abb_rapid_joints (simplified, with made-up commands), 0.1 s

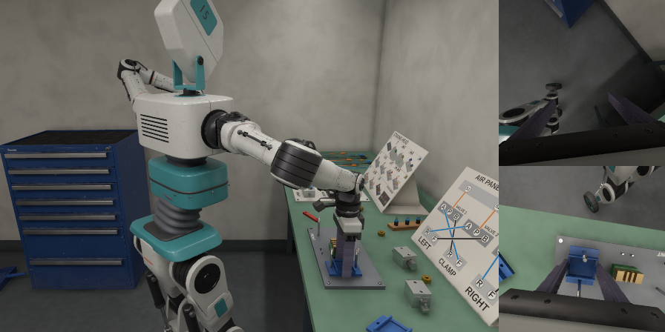R joints 91 110 -117 120 -104 68 -124, 234 -500 32, 0 0 -100, 69 72 0, 68. L joints -10 122 4 123 -66 68 -48, 345 369 211, 0 0 -100, 98 17 0, 128. Torso joints 393. Base. Camera -550 -954 602, 65 70 -29, 73 -68 -2
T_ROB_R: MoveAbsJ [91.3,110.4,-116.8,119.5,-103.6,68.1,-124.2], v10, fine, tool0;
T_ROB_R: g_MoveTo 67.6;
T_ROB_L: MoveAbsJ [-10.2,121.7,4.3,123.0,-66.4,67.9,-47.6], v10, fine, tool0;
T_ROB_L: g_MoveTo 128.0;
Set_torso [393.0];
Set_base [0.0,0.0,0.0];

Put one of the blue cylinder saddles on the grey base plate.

T_ROB_R: MoveAbsJ [91.5,110.0,-118.2,119.1,-104.3,66.9,-123.9], v60, fine, tool0;
T_ROB_R: g_MoveTo 56.5;
T_ROB_L: MoveAbsJ [-10.4,121.7,4.2,123.1,-66.5,67.7,-47.5], v10, fine, tool0;
Set_torso [393.8];
